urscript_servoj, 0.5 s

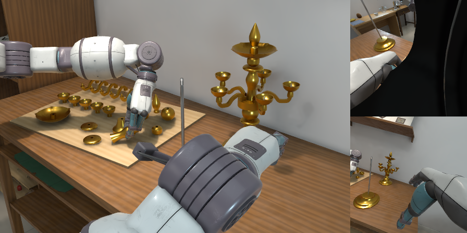R joints 28 44 34 112 85 -79 -9, 603 -497 277, 29 43 -86, 88 23 41, 119, tips 21 -14 152, 30 130 154, 6 130 155. L joints 85 35 -63 74 99 -100 -62, 699 192 53, -31 23 -92, 29 95 14, 16, tips 21 -34 153, 23 -83 154, 9 -56 79. Torso joints 470. Base. Camera 236 -939 664, 44 79 -42, 87 -50 -3
servoj([0.4850, 0.7757, 0.6002, 1.9579, 1.4801, -1.3714, -0.1568]) # right
rq_move(0) # right
set_thumb([0.021, -0.014, 0.152]) # right
set_index([0.030, 0.130, 0.154]) # right
set_middle([0.006, 0.130, 0.155]) # right
servoj([1.4822, 0.6062, -1.0954, 1.2872, 1.7235, -1.7411, -1.0839]) # left
rq_move(222) # left
set_thumb([0.021, -0.034, 0.153]) # left
set_index([0.023, -0.083, 0.154]) # left
set_middle([0.009, -0.056, 0.079]) # left
set_torso([0.470])
set_base([0.000, 0.000, 0.0000])

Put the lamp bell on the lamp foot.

servoj([0.4837, 0.7749, 0.6012, 1.9583, 1.4801, -1.3717, -0.1575]) # right
servoj([1.4844, 0.6227, -1.0638, 1.3555, 1.6683, -1.5703, -1.1549]) # left
rq_move(254) # left
set_thumb([0.025, -0.055, 0.147]) # left
set_index([0.026, -0.062, 0.147]) # left
